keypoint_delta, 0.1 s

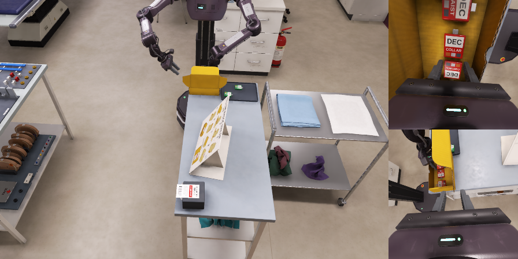R -100 1143 1595, 65 76 6, -6 12 -99, 35. L 135 1341 1688, -6 100 -7, 4 7 100, 50. Base. Camera 2181, 1 73 68, 100 -1 0

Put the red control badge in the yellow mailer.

R500500500 L500500500499500508499499491 B500500500
